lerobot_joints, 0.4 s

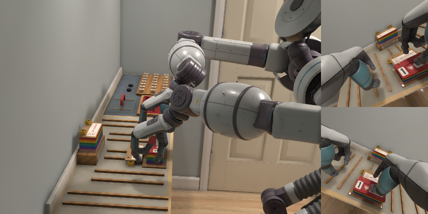R joints 129 17 -91 112 54 -83 101, 685 188 95, 2 19 -98, 100 0 2, 14, tips 22 34 153, 23 84 155, 9 54 92. L joints -22 105 55 122 68 -53 58, 692 335 78, 0 -14 -99, -100 -1 0, 22, tips 22 -29 153, 23 -87 155, 9 -54 93. Torso joints 282. Base. Camera 616 1489 681, 3 -94 -35, -100 -5 4
{"right_j1.pos": 129.4, "right_j2.pos": 17.1, "right_j3.pos": -91.1, "right_j4.pos": 111.7, "right_j5.pos": 53.9, "right_j6.pos": -83.0, "right_j7.pos": 101.0, "right_grip.pos": 12, "right_thumb_x.pos": 21.6, "right_thumb_y.pos": 34.0, "right_thumb_z.pos": 153.3, "right_index_x.pos": 23.0, "right_index_y.pos": 83.8, "right_index_z.pos": 154.9, "right_middle_x.pos": 8.5, "right_middle_y.pos": 53.9, "right_middle_z.pos": 92.0, "left_j1.pos": -22.1, "left_j2.pos": 104.9, "left_j3.pos": 54.7, "left_j4.pos": 122.4, "left_j5.pos": 68.3, "left_j6.pos": -52.7, "left_j7.pos": 58.2, "left_grip.pos": 18, "left_thumb_x.pos": 21.5, "left_thumb_y.pos": -28.9, "left_thumb_z.pos": 153.3, "left_index_x.pos": 22.5, "left_index_y.pos": -87.2, "left_index_z.pos": 154.6, "left_middle_x.pos": 8.7, "left_middle_y.pos": -54.5, "left_middle_z.pos": 93.1, "t1.pos": 282.2, "forward.pos": 0.0, "left.pos": 0.0, "turn_left.pos": 0.0}

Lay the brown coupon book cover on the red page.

{"right_j1.pos": 129.3, "right_j2.pos": 17.1, "right_j3.pos": -91.1, "right_j4.pos": 111.7, "right_j5.pos": 53.9, "right_j6.pos": -83.0, "right_j7.pos": 101.0, "right_grip.pos": 4, "right_thumb_x.pos": 21.4, "right_thumb_y.pos": 40.4, "right_thumb_z.pos": 153.2, "right_index_x.pos": 23.2, "right_index_y.pos": 76.2, "right_index_z.pos": 154.7, "right_middle_x.pos": 8.5, "right_middle_y.pos": 54.0, "right_middle_z.pos": 93.2, "left_j1.pos": -22.1, "left_j2.pos": 104.9, "left_j3.pos": 54.7, "left_j4.pos": 122.3, "left_j5.pos": 68.3, "left_j6.pos": -52.7, "left_j7.pos": 58.2, "left_grip.pos": 18, "left_thumb_x.pos": 21.5, "left_thumb_y.pos": -29.8, "left_thumb_z.pos": 153.0, "left_index_x.pos": 22.5, "left_index_y.pos": -87.6, "left_index_z.pos": 155.2, "left_middle_x.pos": 8.6, "left_middle_y.pos": -54.9, "left_middle_z.pos": 93.0, "t1.pos": 282.2, "forward.pos": 0.0, "left.pos": 0.0, "turn_left.pos": 0.0}
